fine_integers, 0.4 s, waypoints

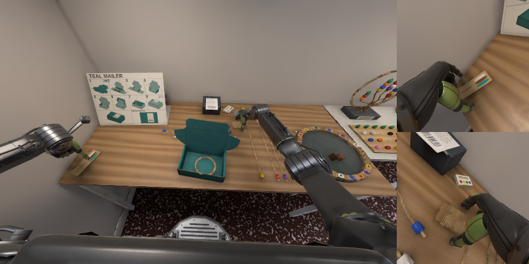R 681 -237 814, 2 0 -100, 99 10 2, 84, tips 15 -4 124, 24 95 126, 6 95 125, -10 40 66, -21 39 60. L 381 540 908, 2 1 -100, -35 -93 -2, 50, tips 15 -2 125, 15 -91 126, 6 -43 74, -10 -40 66, -21 -39 60. Base. Head 2 50. Camera 99 5 1416, 64 2 -77, 4 -100 0
68059,-23700,81381,20949,23276,225,8368,1494,-359,12400,2367,9489,12550,595,9528,12525,-959,3996,6605,-2138,3902,5960,38067,54011,90796,-30745,5639,-198,4998,1481,-228,12494,1484,-9114,12576,632,-4339,7413,-996,-4004,6604,-2143,-3892,5970,0,0,0,355,8735

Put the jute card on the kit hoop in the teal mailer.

68090,-23730,81366,20962,23278,210,6653,1491,694,12404,2362,8704,12549,589,8627,12521,-950,3989,6622,-2103,3911,5896,38101,54015,90779,-30743,5640,-190,4995,1485,-216,12492,1489,-9108,12579,634,-4345,7381,-1002,-4002,6586,-2117,-3895,5976,-12,-1,-1,352,8736
